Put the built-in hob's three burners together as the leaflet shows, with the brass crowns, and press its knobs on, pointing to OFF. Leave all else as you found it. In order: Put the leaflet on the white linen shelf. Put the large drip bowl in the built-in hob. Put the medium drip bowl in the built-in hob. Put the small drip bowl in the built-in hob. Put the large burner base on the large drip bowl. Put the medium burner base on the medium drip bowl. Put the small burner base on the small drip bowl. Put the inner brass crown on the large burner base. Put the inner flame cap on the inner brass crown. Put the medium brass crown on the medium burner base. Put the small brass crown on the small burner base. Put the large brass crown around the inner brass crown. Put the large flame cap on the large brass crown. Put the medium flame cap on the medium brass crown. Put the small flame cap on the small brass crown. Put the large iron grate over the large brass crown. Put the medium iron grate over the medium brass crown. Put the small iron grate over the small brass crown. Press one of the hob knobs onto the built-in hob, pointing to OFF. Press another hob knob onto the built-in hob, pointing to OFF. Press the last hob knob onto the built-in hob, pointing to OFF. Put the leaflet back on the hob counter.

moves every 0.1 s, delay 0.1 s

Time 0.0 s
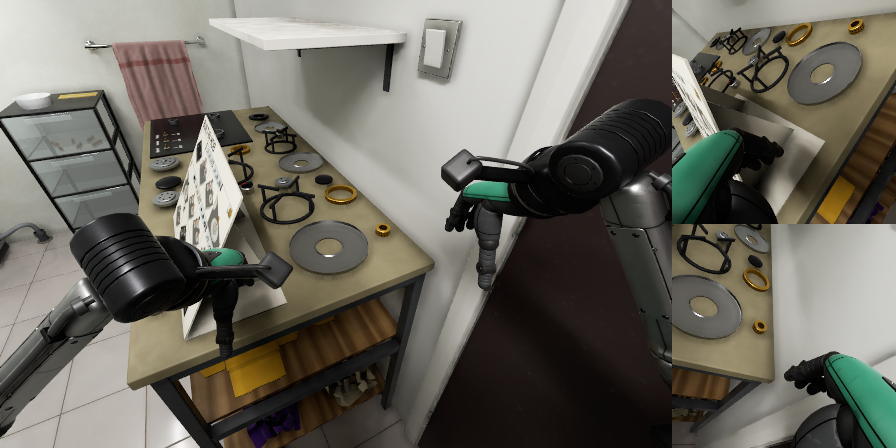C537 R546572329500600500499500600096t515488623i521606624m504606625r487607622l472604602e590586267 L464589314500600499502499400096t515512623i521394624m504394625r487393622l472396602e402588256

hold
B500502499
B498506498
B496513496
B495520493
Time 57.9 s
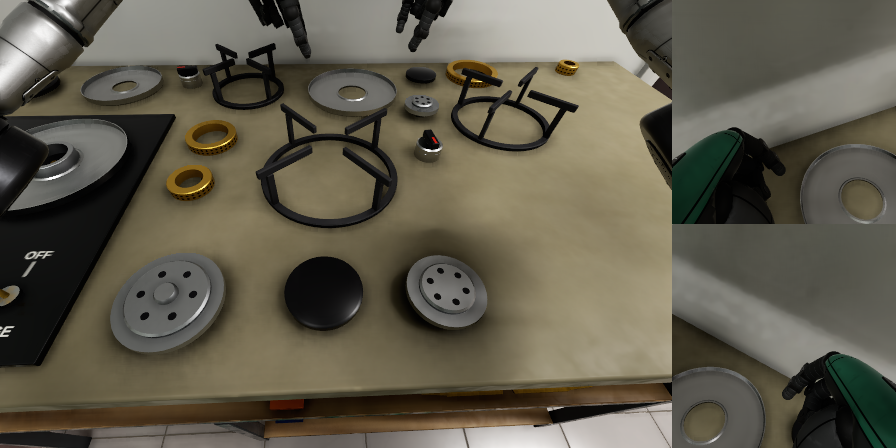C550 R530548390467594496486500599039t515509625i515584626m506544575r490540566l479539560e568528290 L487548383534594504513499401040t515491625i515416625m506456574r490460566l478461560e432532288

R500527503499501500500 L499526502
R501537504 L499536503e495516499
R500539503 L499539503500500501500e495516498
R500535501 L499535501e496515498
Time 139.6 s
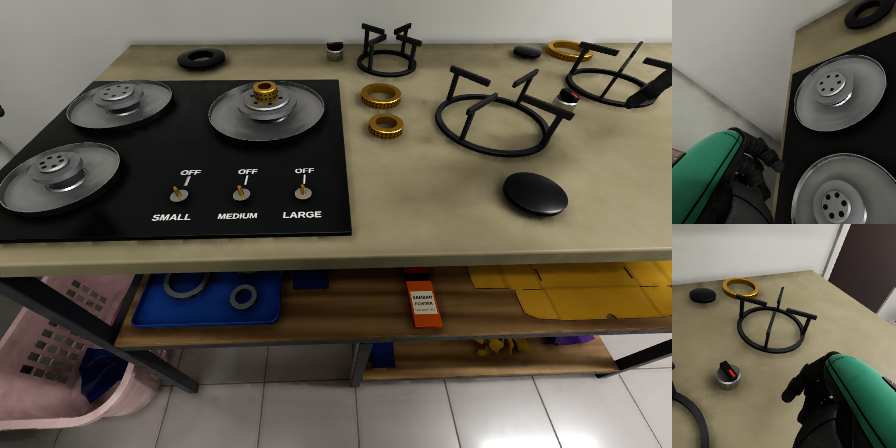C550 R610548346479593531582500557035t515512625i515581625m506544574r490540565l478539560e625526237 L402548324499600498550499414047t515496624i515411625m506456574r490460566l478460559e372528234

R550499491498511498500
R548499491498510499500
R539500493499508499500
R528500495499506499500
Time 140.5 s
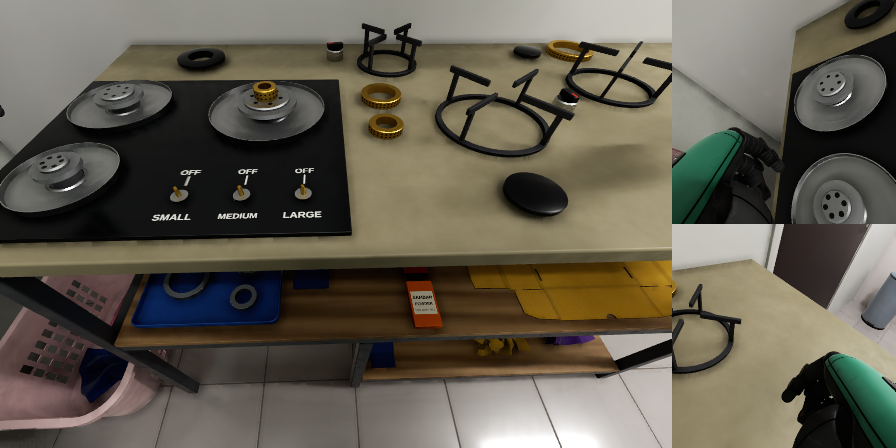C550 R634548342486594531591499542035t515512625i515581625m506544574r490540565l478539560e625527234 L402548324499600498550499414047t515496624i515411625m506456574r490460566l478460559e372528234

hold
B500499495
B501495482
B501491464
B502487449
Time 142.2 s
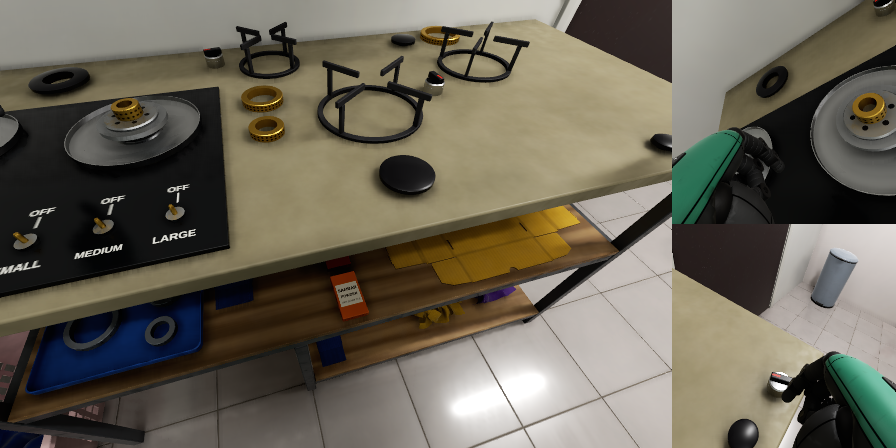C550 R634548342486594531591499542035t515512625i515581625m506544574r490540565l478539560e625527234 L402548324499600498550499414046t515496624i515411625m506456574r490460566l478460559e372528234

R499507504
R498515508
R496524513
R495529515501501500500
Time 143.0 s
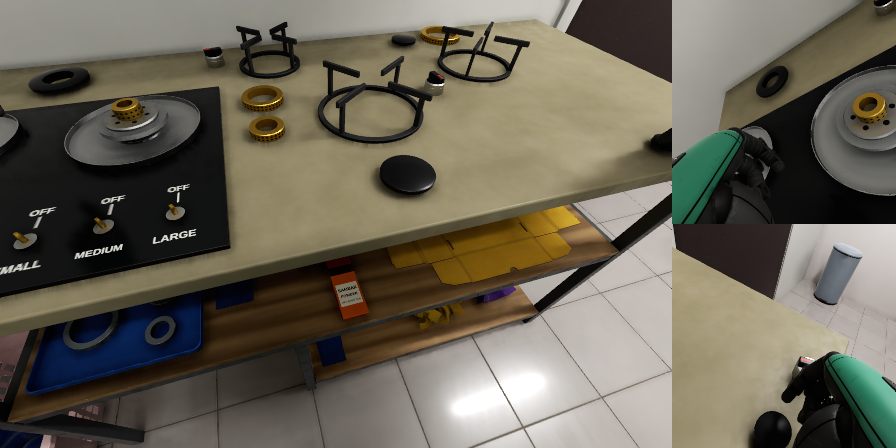C550 R632567349486594532591499542032t515514625i515578625m506544574r490540565l478539560e625530237 L402548324499600498550499414046t515496624i515411625m506456574r490460566l478460559e372528234

R500510500t500505500i500495500
Rt500504500i500495500
Rt500504500i500495500
Rt500505500i500495500
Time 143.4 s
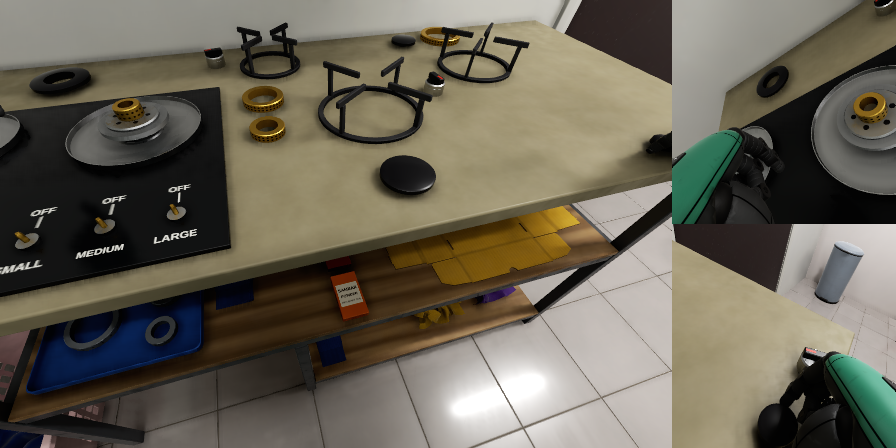C550 R632569349486594532591499542026t515517625i515573625m506544574r490540565l478539560e625530237 L402548324500600499550499414046t515496624i515411625m506456574r490460566l478460559e373528234

Rt500505500i500495500
R501502500t500506500i500495500
Rt500503500i500499500
Rt500510498i501492498m500500499l501500499
Rt501518496i502485496m500500497r500500497l501500497
Rt501525494i503479494
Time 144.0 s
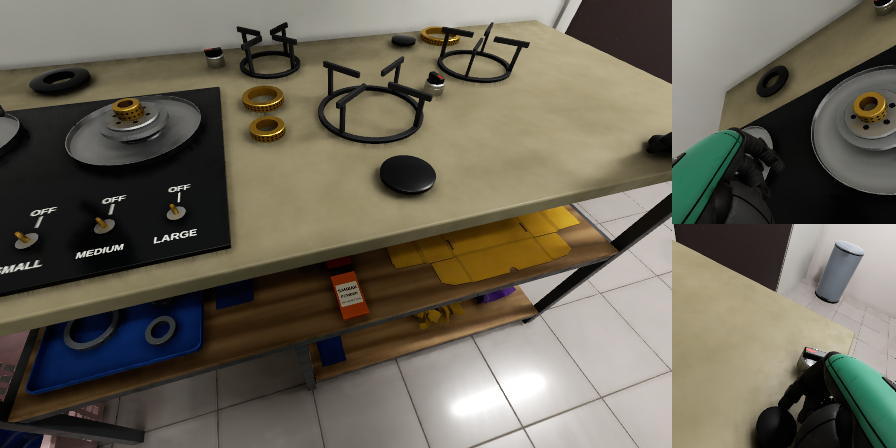C550 R632569349486594532591499542023t516518625i515569625m506544573r490540565l479539559e625530237 L402548324499600499550499414046t515496624i515411625m506456574r490460566l478460559e373528234

Rm500500497
Ri503479494m500500497r500500497l501500497
Ri503480494m500500497
Rm500500497r500500497
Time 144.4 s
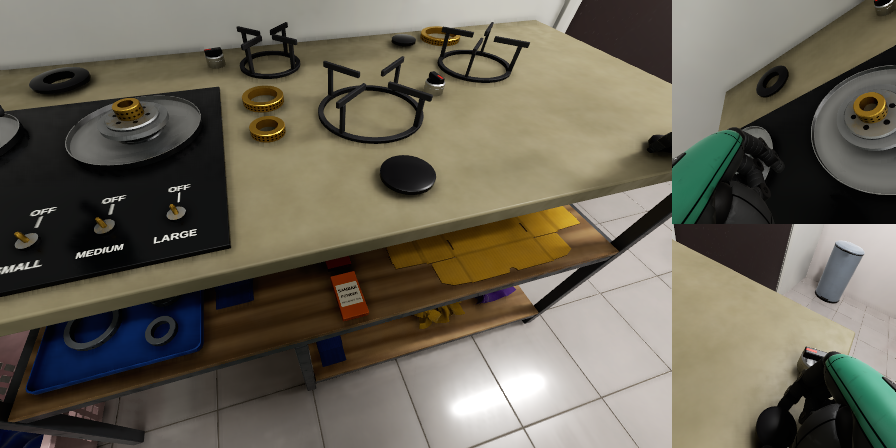C550 R632569349486594532591499542021t516519625i515568625m506544569r491540561l479539555e625530237 L402548324499600499550499414046t515496624i515411625m506456574r490460566l478460559e373528234

Rm500500497r499500497l500500498
hold
Rm500500497r500501498l500501498 L502500502t500503500i500497500
R501499500 L509500508501501499500t500508500i500491500
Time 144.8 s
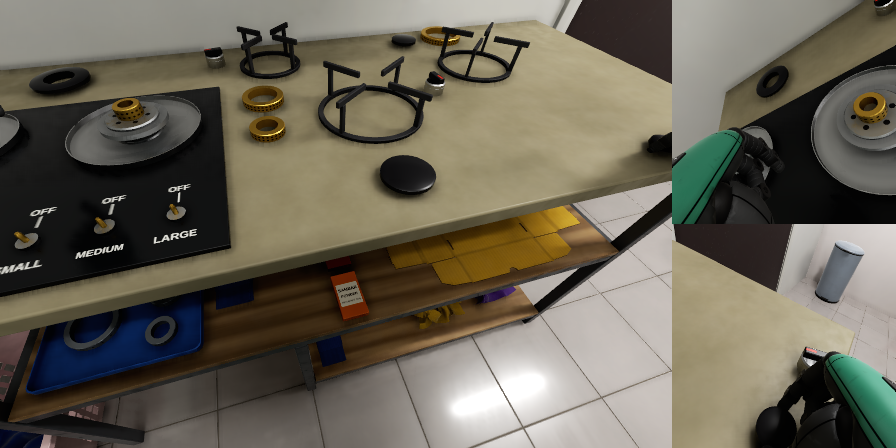C550 R632569349486594532591499542021t516519625i516568625m506544566r490540558l479539553e625530237 L402548324500600499550499414047t515496624i515411625m506456574r490460566l478460559e373528234

R501496500 L518499517501502497500t500510500i500490500
R501492501t501521495i502483495m500501498r499501499l500501499 L527499527502504496500
R500487500t501514497i501489497r499501498 L534499534503505495500
R500478499t502511498i501491498 L537500537504505494500
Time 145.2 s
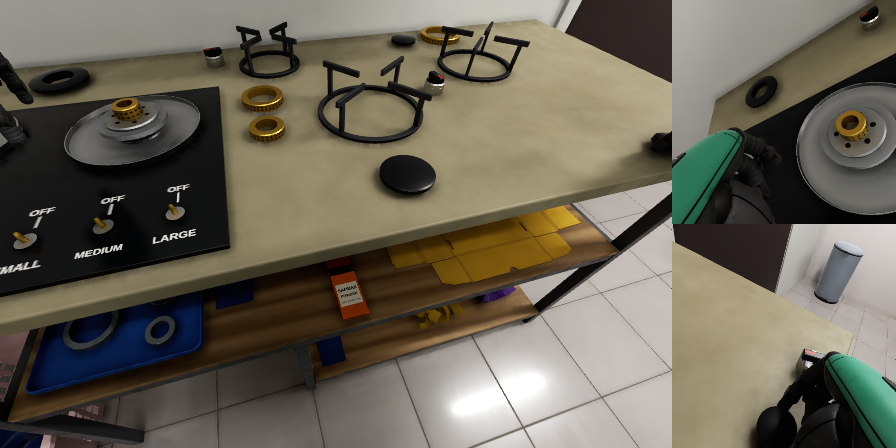C550 R632566349486594532591499542022t515520624i515568625m506545563r490541557l479541552e625530237 L413548335505600501546499411062t515506624i515401625m506456574r490460566l478460559e376528245

R499468499500499500500t501511498r500501499l500501499 L539500537504505494500
R496460499500496500500r500502499 L539500537504505494500
R492458499500492500500t501513498i502487497 L539500538503505494500e522498532
R487471498500487500500t501515497i502485496 L538500538503505493500
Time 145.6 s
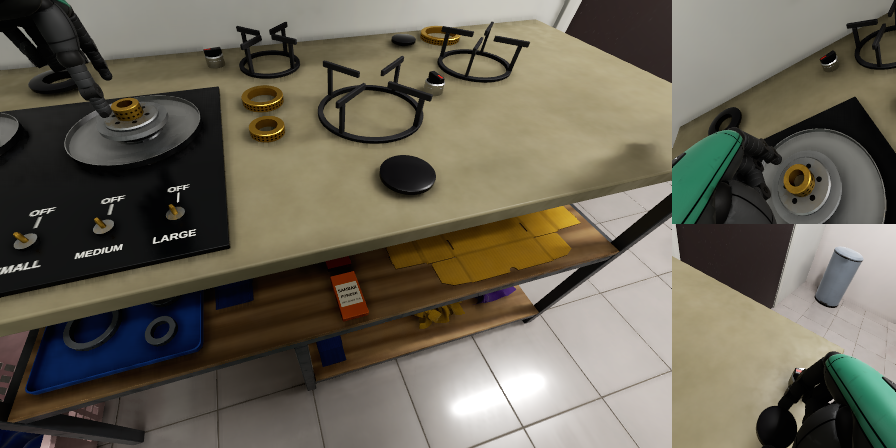C550 R631553349485594531589499545022t515520624i515569625m506545563r490543556l478542551e624527239 L428548349513599504540499408062t515506624i515401625m506456574r490460566l478460559e385528260

R484488497500483499500t501517496i502483495 L538499538504505493500
R483497497500482499500t501520496i502481495 L539499538504504494500
R483499498500482500500t502522495i503479494 L539499538503504494500
R486500498500486501500t502523494i503478493 L538499538503505493500
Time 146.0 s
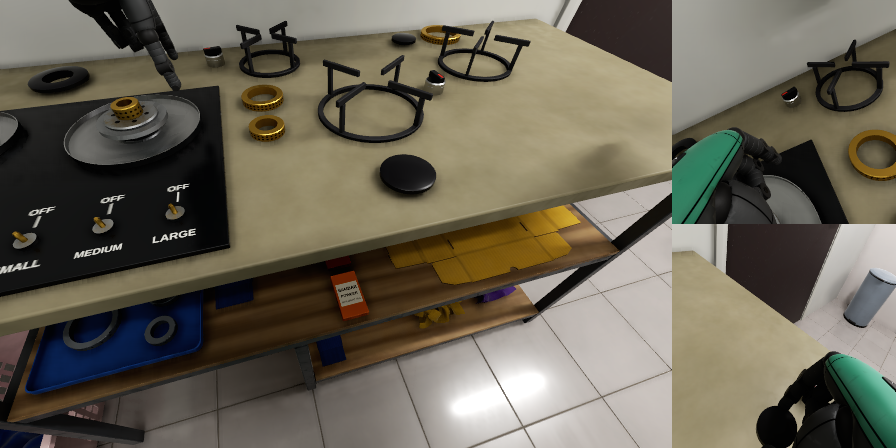C550 R624547348479594527576498565021t515520624i515569625m506545563r490543555l478542551e625527236 L445547366523597507533498406062t515506624i515401625m506456574r490460566l478460559e398528273

R490500498500490500500 L535500536503505494500
R495499499500495500500t501516497i502485496 L529500529503504495500
Rt501510499i502490498 L521498520503502496500
L510498511
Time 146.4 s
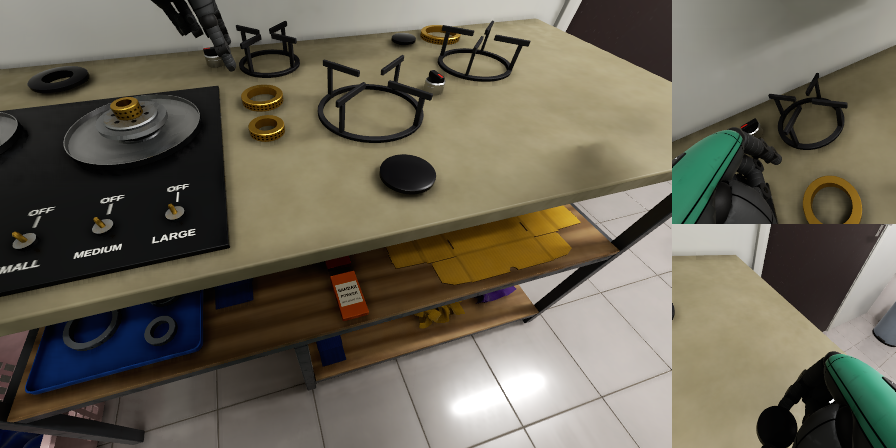C550 R621547347476594524567499574021t515520624i515569625m506545563r490543555l478542551e625527235 L459548379532595507526498404062t515506624i515401625m506456574r490460566l478460559e411528281

R499499499t501511498
hold
L499500499500500500500
L501502500
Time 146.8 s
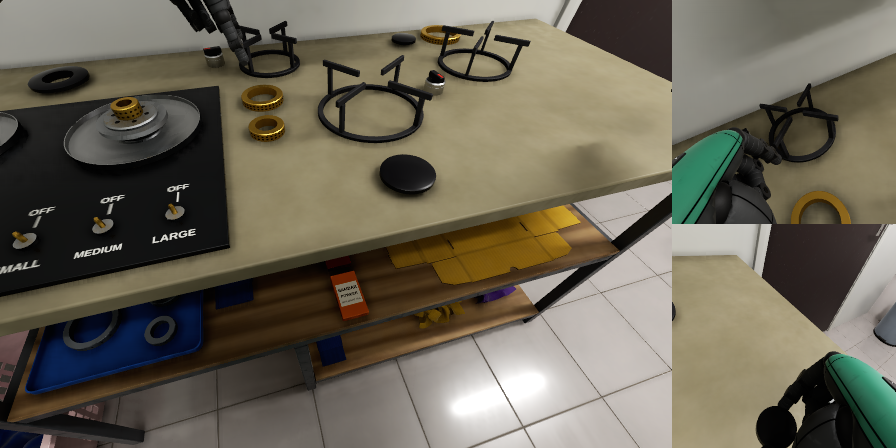C550 R620547347476594524567499574022t515520625i515569625m506545563r490543555l478542551e625527235 L461547381533594508526499404062t515506624i515401625m506456574r490460566l478460559e412528282

L504511501e500502500
L508523501500501500500e500507500
L509535502e500514500
L510542502t500497500i500503500e501518500
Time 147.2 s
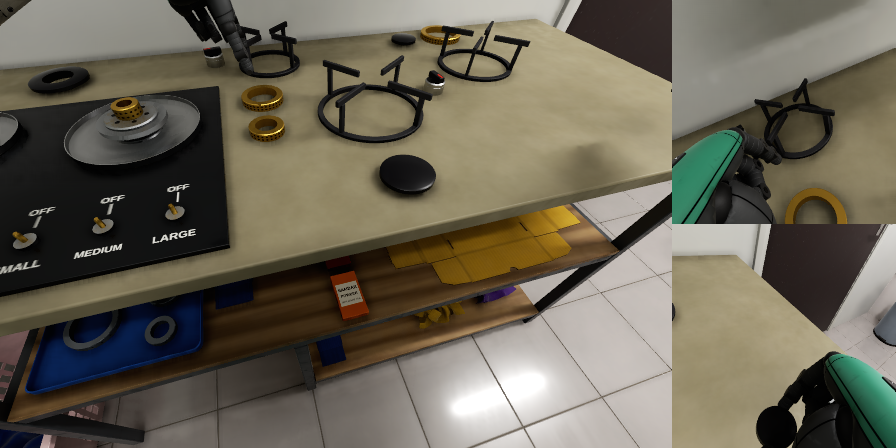C550 R620547347476594524567499574022t515520625i515569625m506545563r490543555l478542551e625527235 L463554382533594508526499403062t515506624i515401625m506456574r490460566l478460559e413532282

L507539501t500494500i500505500
R500499500 L503529500
L499515499t500495500i500504500
L499505499t500495500i500504500
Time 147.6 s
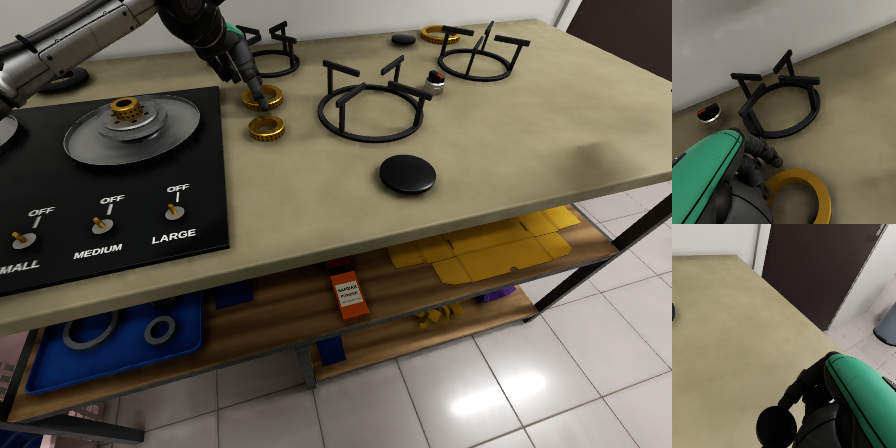C550 R620547347476594524567499574022t515520625i515569625m506545563r490543555l478542551e625527235 L466569382533594508526499403054t515501624i515406626m506456574r490460566l478460559e412537281

Lt499494500i500504500
Lt499494500i500505500
Lt499494500i500505500
Lt499498500i500505500
Li500506500
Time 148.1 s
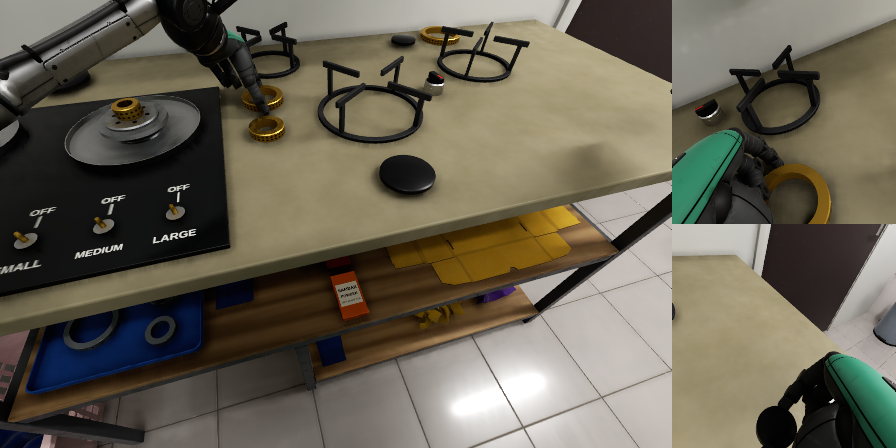C550 R620547347476594524567499574022t515520625i515569625m506545563r490543555l478542551e625527235 L465569382533594508526499403050t516499624i515410625m506456574r490460566l478460559e412537281

Lt499494501i500504501
Lt500485501i501512501m500500497r500500498l501500499
Lt500476499i501520499r500500497l501500497
L500502500t500474498i501523498m500500497
Lm500500497r500500497
Lm500500497r500500497l500500498
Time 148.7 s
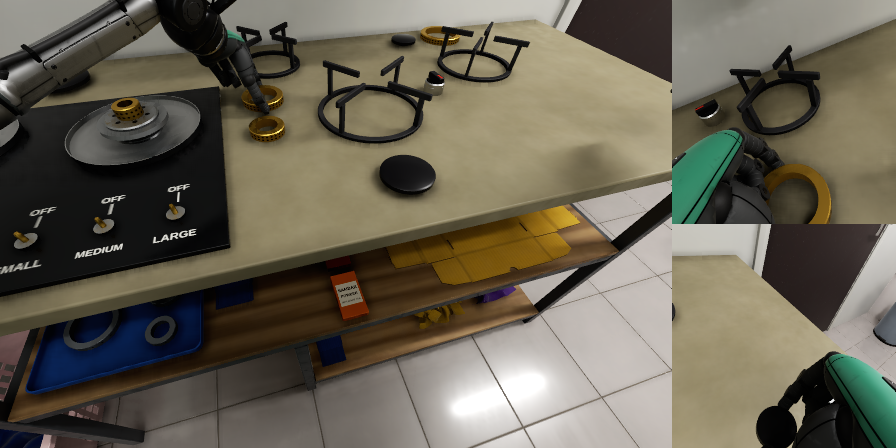C550 R620547347476594524567499574022t515520625i515569625m506545563r490543555l478542551e625528236 L466569382533594508526499403047t516496624i515412625m506456571r491460563l479460556e412537282

Lm500500497l500500498
Lm500500497r499500497l500499498
hold
Lm500500497r500499497l500499498
hold
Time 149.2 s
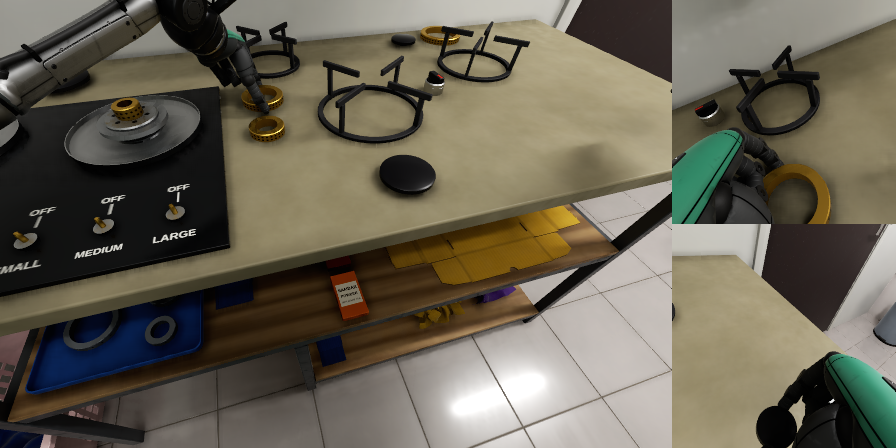C550 R620547347476594524567499574022t515520625i515569625m506545563r490543555l478542551e625527236 L466569382533594508526499403047t516496624i515412625m506456566r490460559l479459553e412537282

R498500501500499500500 Lm500500497r500499498l500499498
R488500502500497500500 L500499500
R476500504500495500500 L500496501
R462499506500494500500e498495510 L500492501m500499499r500499499
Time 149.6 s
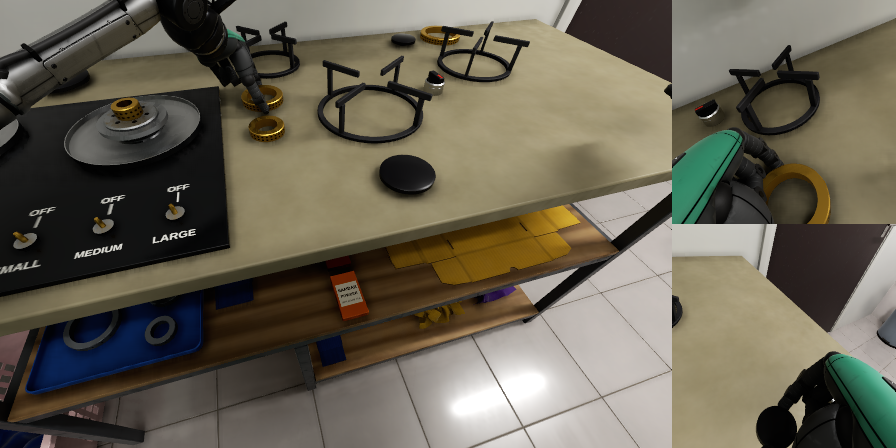C550 R615548348475594523564499577022t515520625i515569625m506545563r490543555l478542551e625527236 L466569382533594507526499403047t515496624i515411625m506456564r490459557l478458551e413537281

R453498508500492500500 L500487500
R448498508500490500500 L499477499
R447501508499490500500 L498468498
R447500508500491500500 L492459495
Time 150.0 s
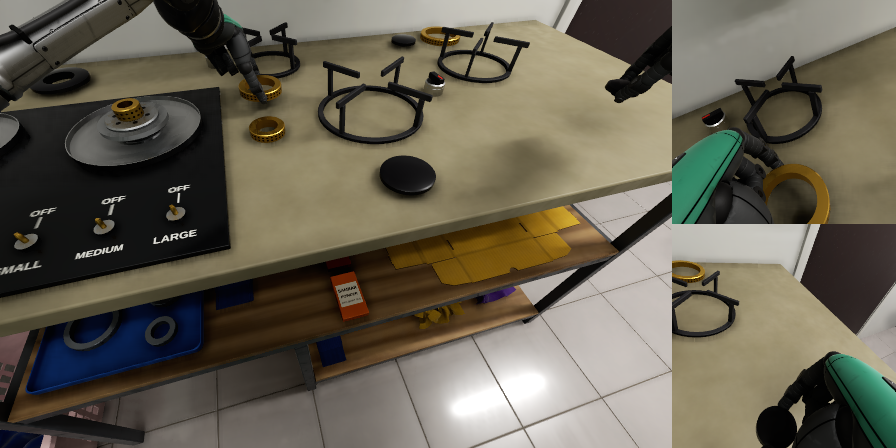C550 R594548352472594519553499585022t515520625i515569625m506545563r490543555l478542551e622526244 L465560382533594508526499403047t514496624i514411625m506455563r490458556l478458551e413534282

R447499508500491500500 L482457490500499500500
R446498508500490500500e488495524 L467470484500497500500e475489487
R446499509500490500500e486494525 L456486479500496500500e465497480
R446499509500490500500e484495526 L450497476500496500500t503476499i502523499r499499500e461503475
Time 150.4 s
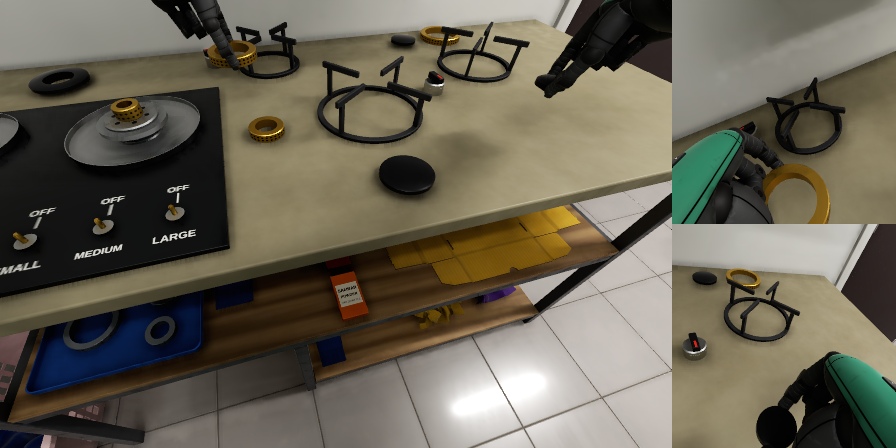C550 R570547356470594514541499591022t515520625i515569625m506545563r490543555l478542551e617524254 L453548376532594509529499404047t514496624i514411625m506455563r490458556l478458551e404529277

R446499509500490500500e482496527 L450499475500497500500e463504472
R447499509500490500500e480497527 L450500475499497500500e467504471
R447499509500491501500e478497527 L451499476499496499500e470503469
R447499508500491501500e476497526 L451500476499496500500e473502469
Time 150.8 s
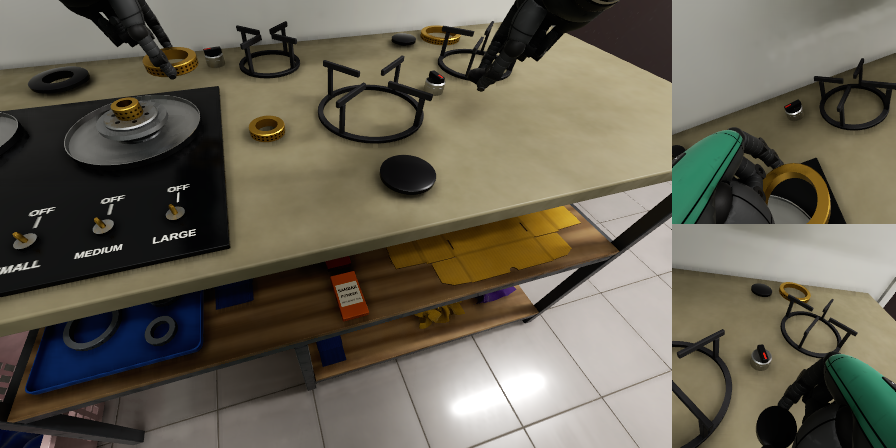C550 R547547360468594509527500596022t515520625i515569625m506545563r490543555l478542551e608523266 L431548366532594511535499406047t516495625i515411625m506455563r490457556l478458551e389531264

R446499509501490500500e473497526 L454500477500497500500e476501470
R446499509501490500500e471497525 L463499481500498500500
R447499509500491500500t501512498i501488497e468496524 L474499487499498500500
R447499509500491500500t501514497i502486496 L487498493
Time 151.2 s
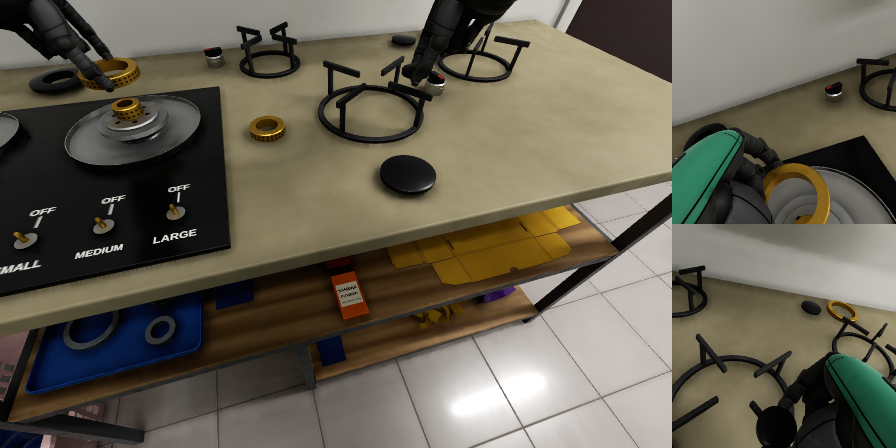C550 R524547364467594505513500599022t515520625i515569625m506545563r490543555l478542551e596521277 L415548358532594512538499408047t516495625i515411625m506455563r490457556l478458551e381531254

R447499509500490501500t501512498i502488497
R447500509500490501500t501514497i502486496
R447499509501491500500t501517497i502484496 L500499500
R446499509501491500500t501519496i502482495e456496515
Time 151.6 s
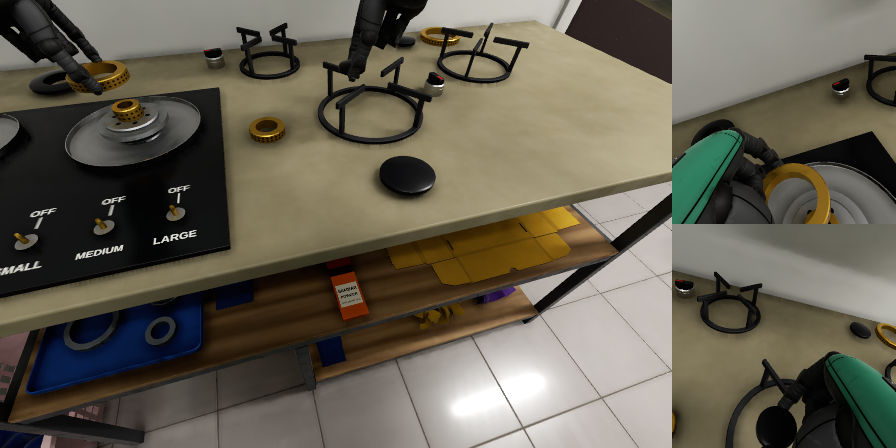C550 R501548368467594499498500600022t515520625i515568625m506545563r490543555l478542551e578521286 L414548358531594512538499408047t516495625i515411625m506455563r490457556l478458551e381531253

R446498509501491501500t502521495i503481494e454496512
R448498509501491501500t502523494i503478493e450498510
R451498508501491500500e449499505
R460499506500493500500e455499501
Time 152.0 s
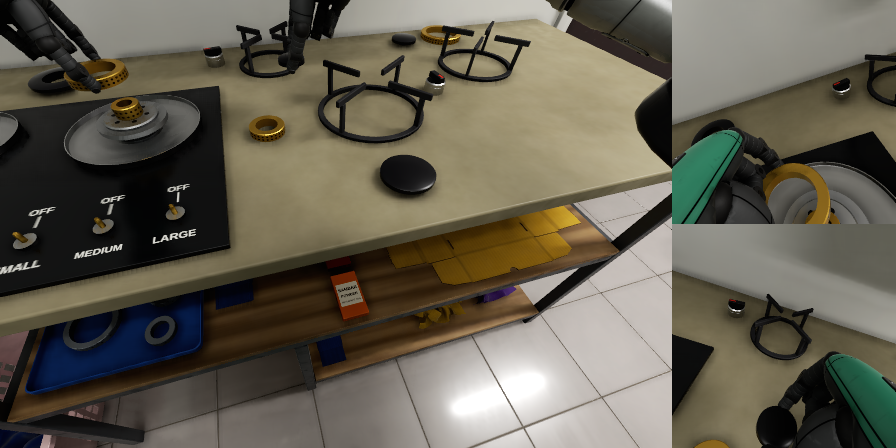C550 R478547371467594495484500599021t516520624i515568625m506545563r490543555l478542551e557520290 L414548358531594512539499408047t516495625i515411625m506455563r490457556l478458551e381531253

R471499505500495501500e465499499
R485499503 Lt501477498
R496498501t501516497i503485496
R501499500501500500500t500510499i502490498
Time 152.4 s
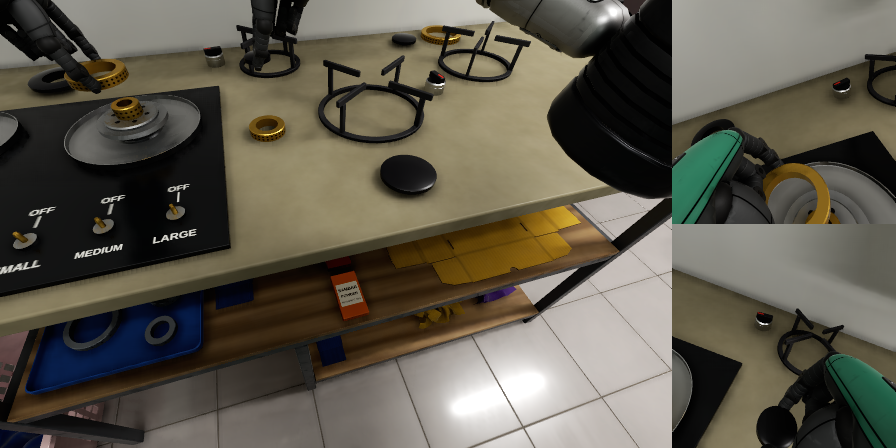C550 R470547373467594493480500598021t516520624i515568625m506545563r490543555l478542551e547519290 L414548358531594512538498408047t516495625i515411625m506455563r490457556l478458551e381531253

hold
hold
Rt501511498
hold
R501498499
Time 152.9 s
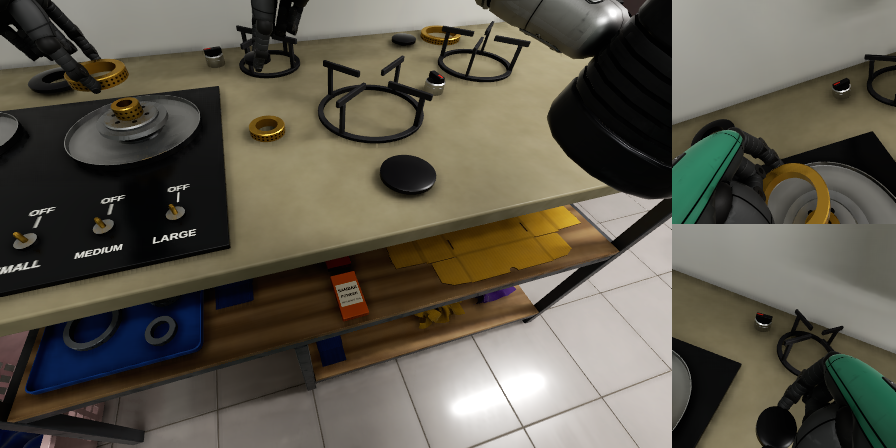C550 R470547373467594493480500598022t515519625i515569625m506545563r490543555l478542551e547520290 L414548358531594512538498408047t516495624i515411625m506455563r490457556l478458551e381531253

hold
hold
hold
B500501505
B499503518
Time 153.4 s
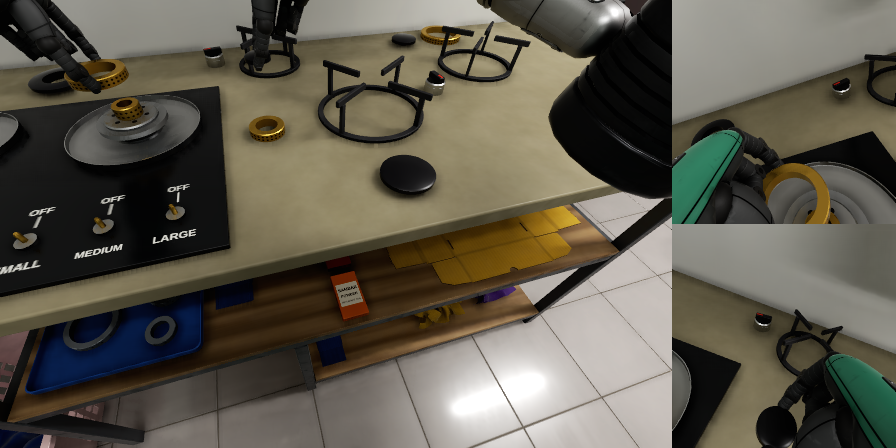C550 R470547373467594494480500598022t515520625i515569625m506545563r490543555l478542551e547519290 L414548358531594512538498408047t516495624i515411625m506455563r490457556l478458551e380531253

B498507536
B497510551
B496511558
B496510556
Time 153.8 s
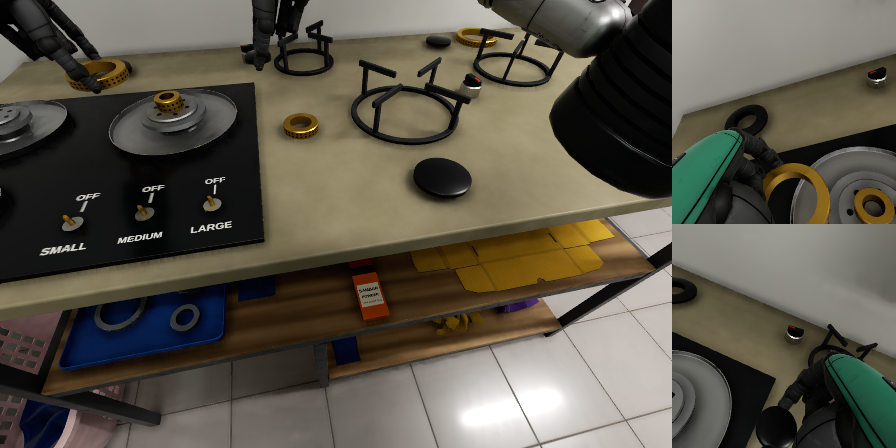C550 R470547373467594493480500598022t515520625i515569625m506545563r490543555l478542551e544519290 L414548358531594511539498408047t516495624i515411625m506455563r490457556l478458551e379531250

L502498499501500500500 B497508547
B498506531
B499502513
hold
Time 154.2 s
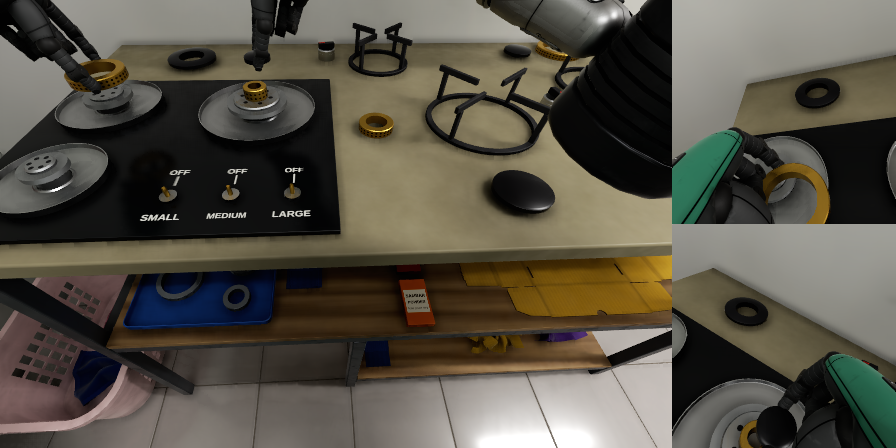C550 R470547373468594494480500598022t515520625i515569625m506545563r490543555l478542551e548520290 L414548358532594512539499408047t515495624i515411625m506455563r490457556l478458551e381531253

L502498500
hold
hold
hold
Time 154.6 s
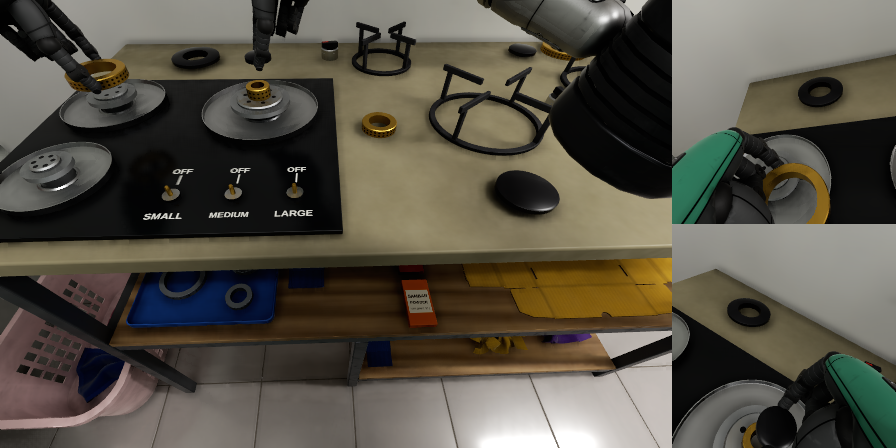C550 R470547373467594494480500598022t515520625i515569625m506545563r490543555l478542551e547519290 L414548358531594512539499408047t515495624i515411625m506455563r490457556l478458551e380531253

hold
hold
R498506497
R496513495
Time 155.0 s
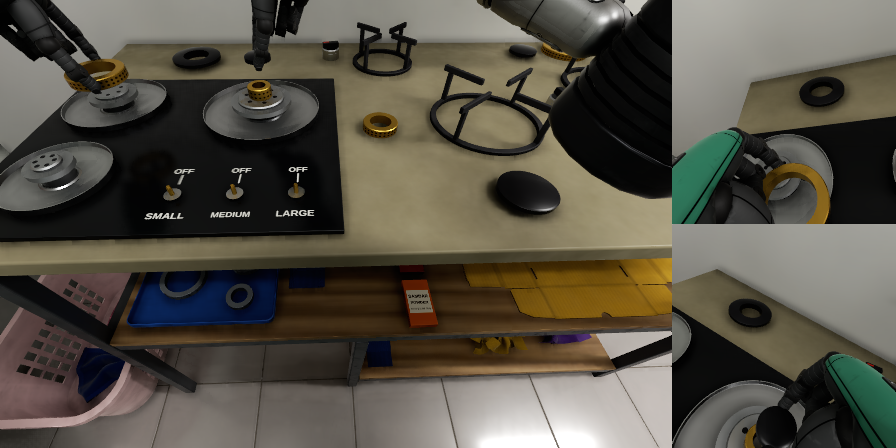C550 R470547373467594494480500598022t515520625i515569625m506545563r490543555l478542551e548520290 L414548358531594512539499408047t515495624i515411625m506455563r490457556l478458551e380531253

R497517496
R499517499
R500514500
R500509499
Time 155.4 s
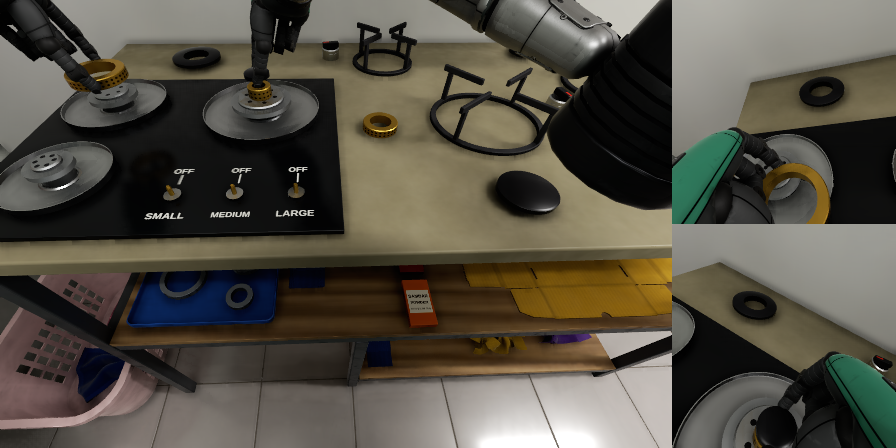C550 R469555372467594493480500598022t515520625i515569625m506545563r490543555l478542551e549524290 L414548358531594512539499408047t515495624i515411625m506455563r490457556l478458551e381531253

R500503499
hold
hold
hold
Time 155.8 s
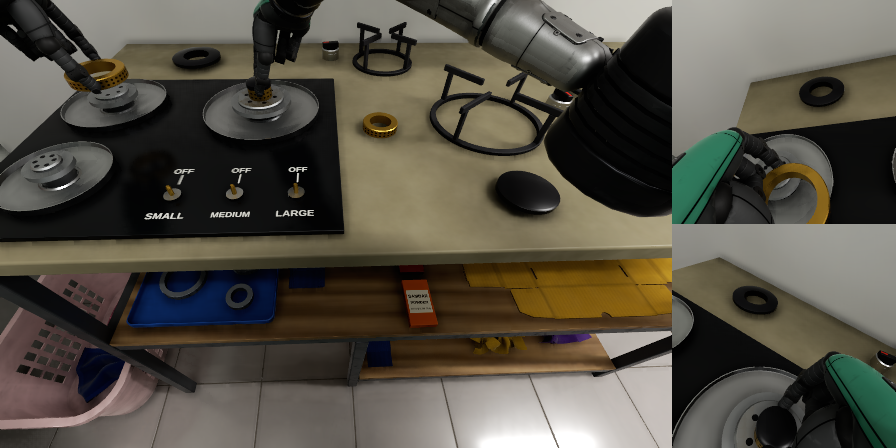C550 R469556372467594494480500598022t515520625i515569625m506545563r490543555l478542551e550524291 L414548358531594512539499408047t515495624i515411625m506455563r490457556l478458551e381531253

hold
hold
R499499499
hold
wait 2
